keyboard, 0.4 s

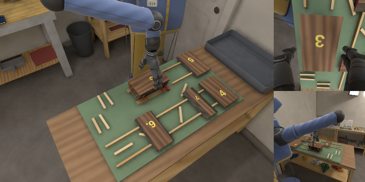R 82 882 774, -1 100 -2, 54 -1 -84, 149, tips 0 -87 177, 15 85 178, -15 85 178. Base. Camera 1032, 1 80 60, 100 -1 0

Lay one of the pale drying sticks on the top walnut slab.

> a2 r3 s5 x11 thumb 0 8 0 index 0 -8 0 middle 0 -8 0
